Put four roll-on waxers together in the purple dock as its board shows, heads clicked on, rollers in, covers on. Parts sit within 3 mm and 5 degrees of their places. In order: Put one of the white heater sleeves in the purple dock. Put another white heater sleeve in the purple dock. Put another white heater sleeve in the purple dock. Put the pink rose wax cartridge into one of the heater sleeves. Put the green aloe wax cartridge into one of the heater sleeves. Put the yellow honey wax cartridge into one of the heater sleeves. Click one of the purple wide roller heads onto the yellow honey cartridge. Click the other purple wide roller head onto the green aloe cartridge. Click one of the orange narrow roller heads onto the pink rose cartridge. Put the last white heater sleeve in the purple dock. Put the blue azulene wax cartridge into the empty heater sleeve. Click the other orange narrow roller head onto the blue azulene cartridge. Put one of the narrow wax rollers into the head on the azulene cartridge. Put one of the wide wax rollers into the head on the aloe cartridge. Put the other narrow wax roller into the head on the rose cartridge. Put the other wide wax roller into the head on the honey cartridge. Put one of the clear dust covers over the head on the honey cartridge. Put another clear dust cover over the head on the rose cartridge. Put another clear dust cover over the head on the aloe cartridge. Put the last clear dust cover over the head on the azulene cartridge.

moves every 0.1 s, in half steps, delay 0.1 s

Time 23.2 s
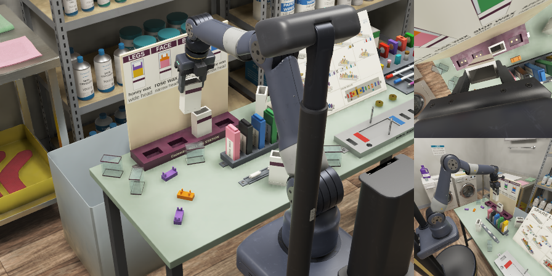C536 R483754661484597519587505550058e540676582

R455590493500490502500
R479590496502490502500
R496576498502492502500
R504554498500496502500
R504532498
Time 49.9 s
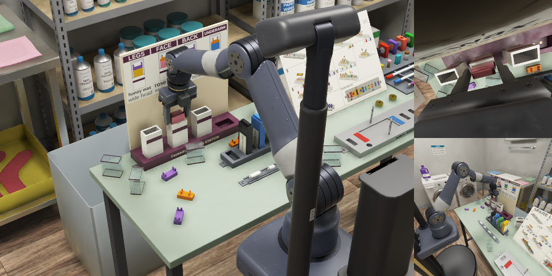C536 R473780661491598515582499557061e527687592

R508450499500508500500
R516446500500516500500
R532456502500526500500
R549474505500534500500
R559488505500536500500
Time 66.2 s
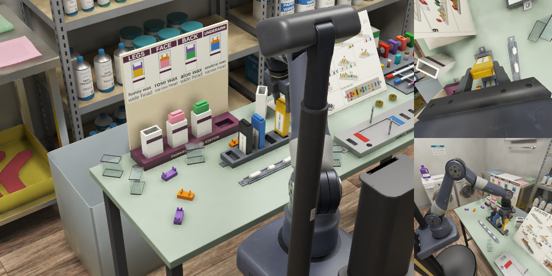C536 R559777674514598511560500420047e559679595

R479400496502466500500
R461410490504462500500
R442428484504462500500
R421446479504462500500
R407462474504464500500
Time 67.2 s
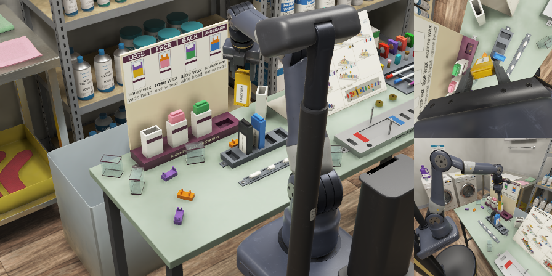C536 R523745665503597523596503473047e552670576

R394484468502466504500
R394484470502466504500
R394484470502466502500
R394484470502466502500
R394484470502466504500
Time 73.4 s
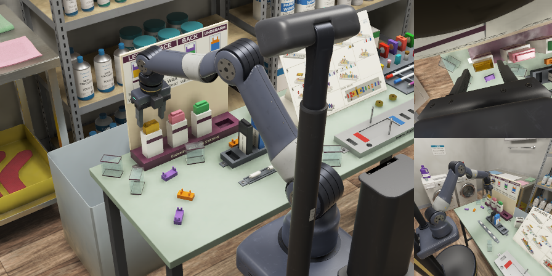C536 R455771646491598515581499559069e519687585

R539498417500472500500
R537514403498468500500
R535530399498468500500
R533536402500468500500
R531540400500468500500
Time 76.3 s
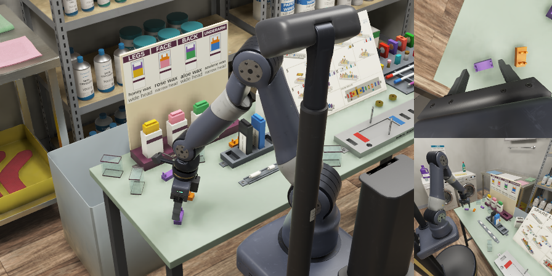C536 R477802579483599502512500599070e528672560

R502534500500500500483
R502528502
R502520502
hold
hold
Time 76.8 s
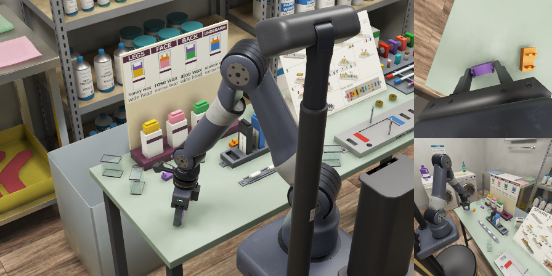C536 R477809579483599502512500599053e522676563

R500498500
R500498500500500502485
hold
hold
R502500500
hold
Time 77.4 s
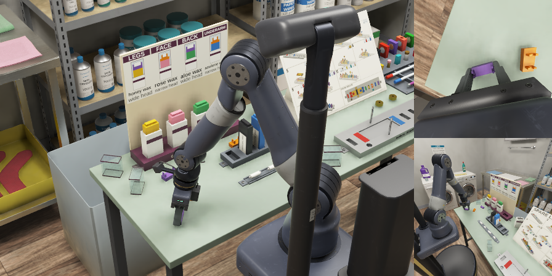C536 R477809579482598503512500599047e522676563

hold
R502486502500502500500
R499468508500506500500
R491452529500514500500
R484442554500522500500
R478440571500526500500
R475444579500528500500
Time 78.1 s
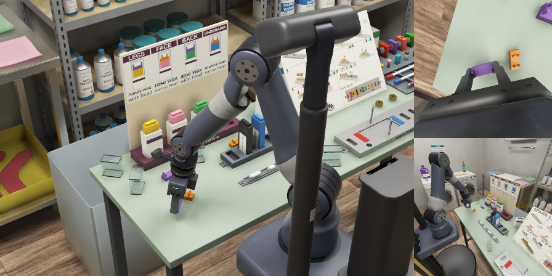C536 R475800585483598504522500598047e528673562

R475448581500528500500
R475450583500526500500
R473452586500526500500
R473452586500526500500
R473450584502526500500
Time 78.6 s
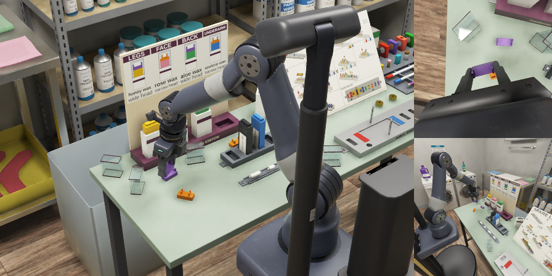C536 R467786608484598508547500589047e530674568

R475450583502526500500
R475450583500526500500
R473452584500526500500
R473454584502528500500
R475460579502528502500
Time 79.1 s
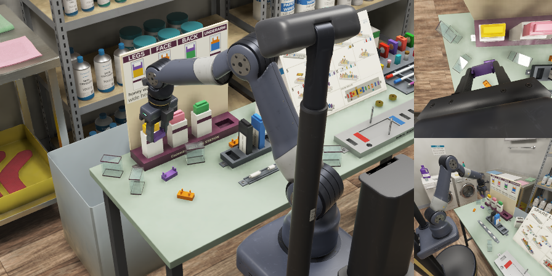C536 R460772631488599511567500574047e526679576

R480474569500524502500
R486490554500522500500
R493506531500514500500
R499512510502506502500
R502510500
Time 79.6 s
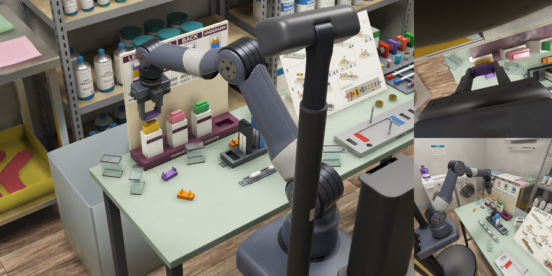C536 R454767647490599514581500558047e520686585

R502504498500502500500
hold
R502500500500500500500
hold
hold
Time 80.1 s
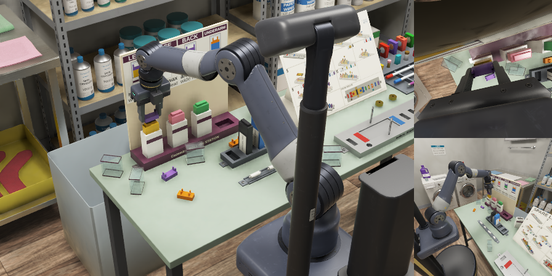C536 R454769648490598514582500557047e520687585

R502498498
hold
R502498496
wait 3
R504502500
R504508500502500498500
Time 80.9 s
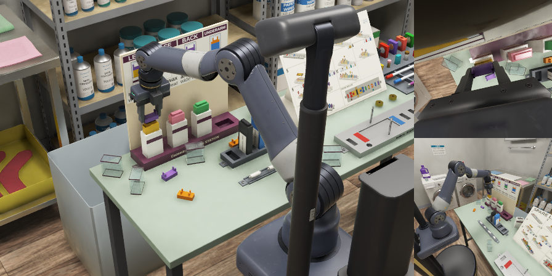C536 R454769647490598514582500557047e520687585

R504512500
R502510500
R502510500
R502512500
R504520500
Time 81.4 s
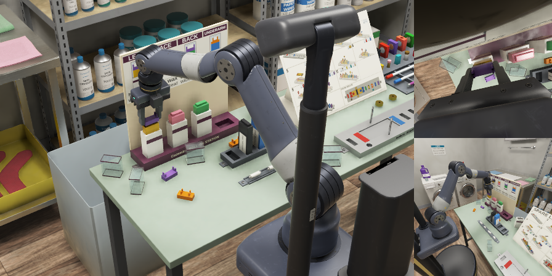C536 R454772647491598515582499557047e519687585

R504528498
R504534498
R504538496
R504542496
R504542496
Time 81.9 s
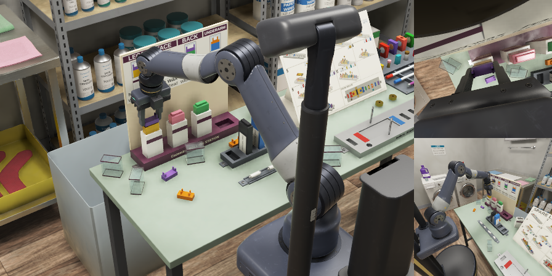C536 R454773648490598517582499557048e519687585

R504530498
R504510496
R504498498
R504484498
R504474498
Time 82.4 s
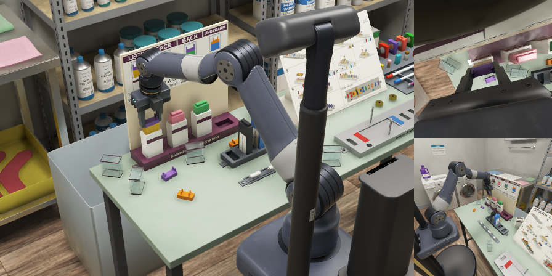C536 R454773647491598516582498557047e519688585

R504474498
R502482498
R502490498
hold
R504496500
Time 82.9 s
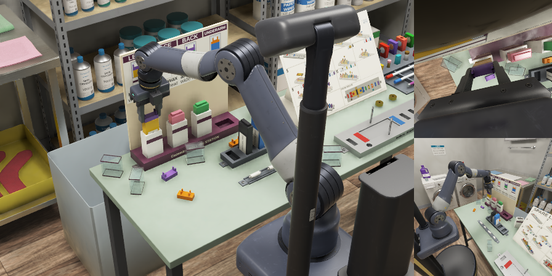C536 R454769647491598515582498557047e519687585

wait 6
R504498500
hold
hold
R504510498
R502520498502500498500
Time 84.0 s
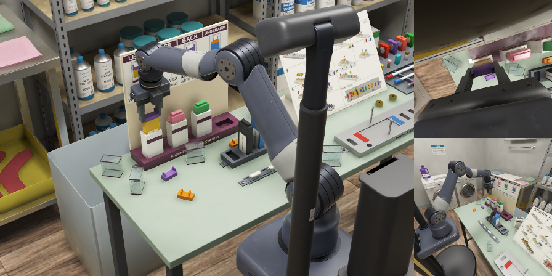C536 R454769648491598515582499557047e520687585

R502522500
R504518500500500500514
hold
hold
hold
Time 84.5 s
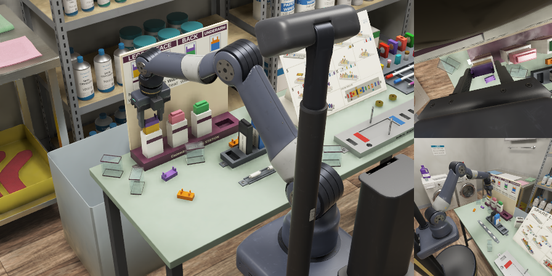C536 R454774647491598515582498557059e519688586

hold
hold
R502484500
R502468498
R505462493
R511468487500498500509
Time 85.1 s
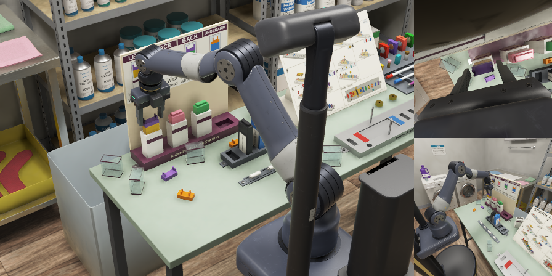C536 R454771647491598516582498557061e519687585

R526488465500494500500
R542516443500492500500
R543548439498490502500
R536574446498490502500
R533590452498490500500
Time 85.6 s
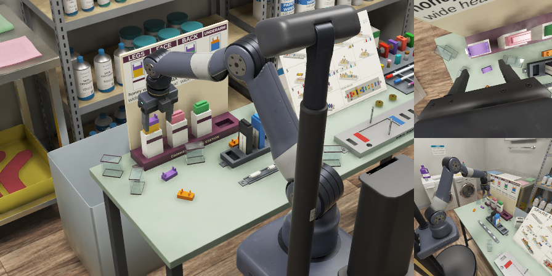C536 R461772637490598515579499562070e525680579

R530592458500490500500
R522586467500492500500
R517572476498494500500
R511550487498496500500
R506530495
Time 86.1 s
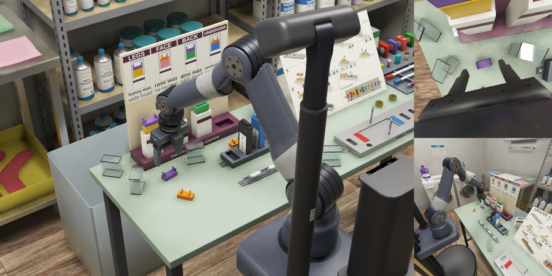C536 R468796627489598513573499568070e523682579

R502516498500498502500
R502506500
R502500500500500500500
hold
hold
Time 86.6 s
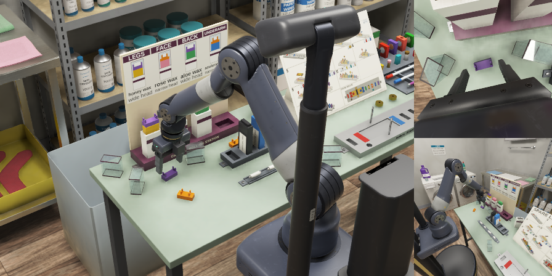C536 R468800626488598513572500569070e521683581

hold
R502510500
R502522500
R502532500
R502534500500500500483
R502528500
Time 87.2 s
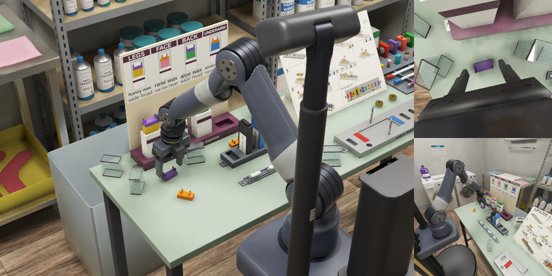C536 R468805626488598513572500569070e519685582

R502518500
R502508500
R502502500
hold
R502498500500500500485
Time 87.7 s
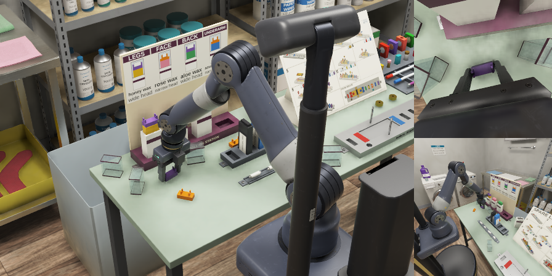C536 R468809626488598513572500569053e517688584

hold
hold
hold
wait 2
R502484500
R504468502
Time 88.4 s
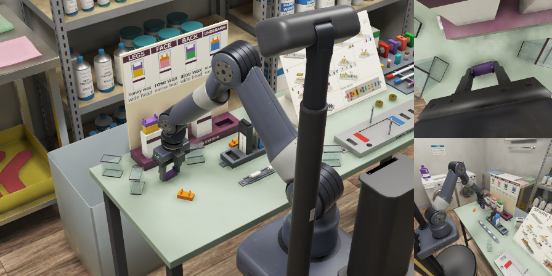C536 R468809626488598513572500569047e517688584

R512444513500502500500
R521426528500506500500
R533422543500506500500
R542426554500506500500
R547434561500506500500
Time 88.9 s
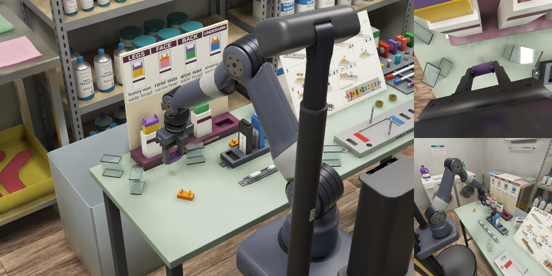C536 R472794632489598513574500567047e525681581

R550438565500506500500
R550442565500506500500
R550444565500506500500
R550442567
R548444569502504500500
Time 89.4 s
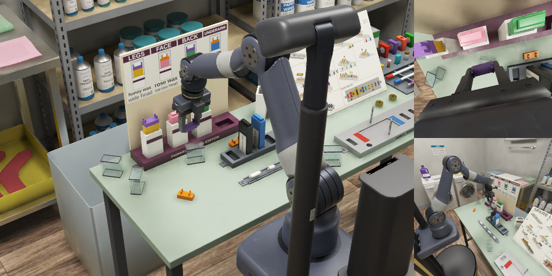C536 R485777650489599513578500562047e535678584

R540454572502506500500
R533462577500508500500
R514482569500506500500
R500500556500504500500
R493510531
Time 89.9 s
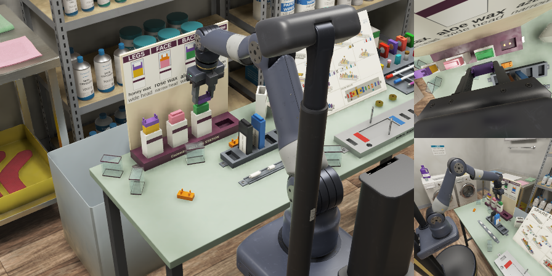C536 R494766669490598514581500558047e539681592

R495512513502502500500
R498508502
R500504500
hold
hold
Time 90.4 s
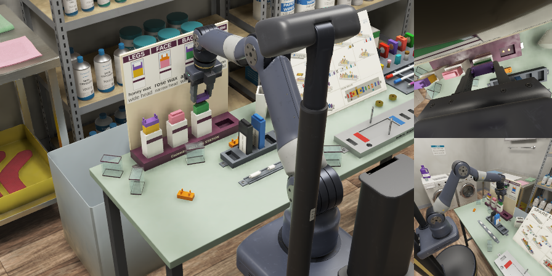C536 R493769674490598514582500557047e537685596

hold
R502504498
R504510498
R504512498
R502510500
R502510500
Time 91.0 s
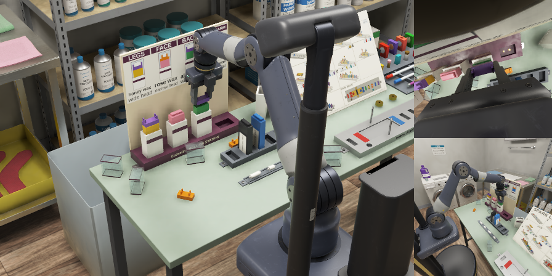C536 R493771674490598514582500557047e537685596

R502514498
R502520498
R504528498
R504536498
R504542498
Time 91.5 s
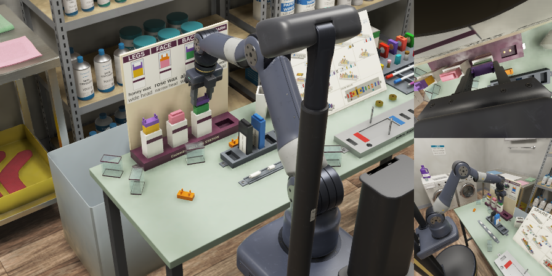C536 R493772674489598516582500557048e537685596

R504540498
hold
R504524498
R504512498
R504498498
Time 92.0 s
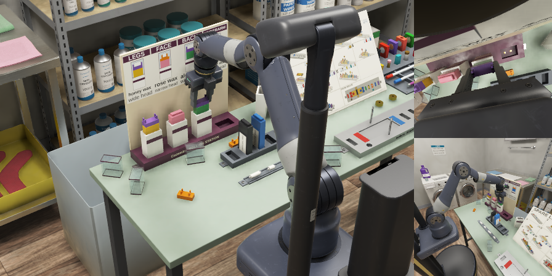C536 R493774674489598516582500557047e536685597

R504486498
R502476500
R502474500
R502482498
R504488498
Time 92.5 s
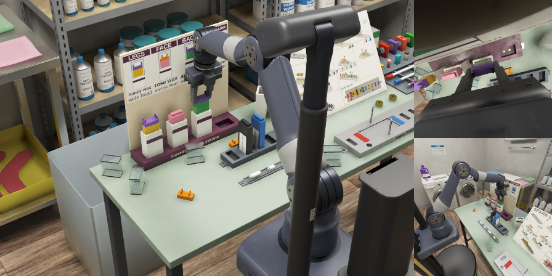C536 R493770674490598514582500557047e537685596

hold
hold
R502498500500500498500
hold
hold
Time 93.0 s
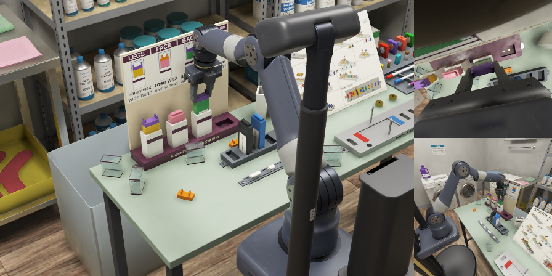C536 R493769674490598514582500557047e537684596

R502510500506500501500
R502522500509500505500
R502522500
R502516500502500502514
R502510500
